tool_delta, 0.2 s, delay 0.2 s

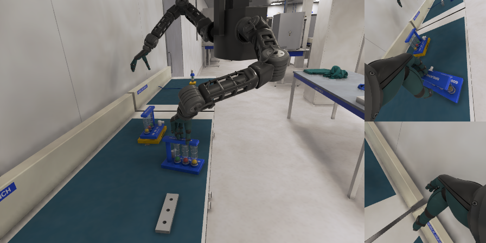R -313 229 1595, 0 100 0, -94 0 -35, 96, tips 15 -12 123, 21 106 124, 4 106 125, -13 107 122. L -17 399 782, 0 100 0, 47 0 -88, 46, tips 15 -16 124, 24 -77 125, 6 -77 125, -10 -40 66. Base. Camera 555, -2 38 92, 100 5 0

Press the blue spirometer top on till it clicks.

R500500500 L507500520495502500501t500500500i500500500m500500500r500500500 B500500500
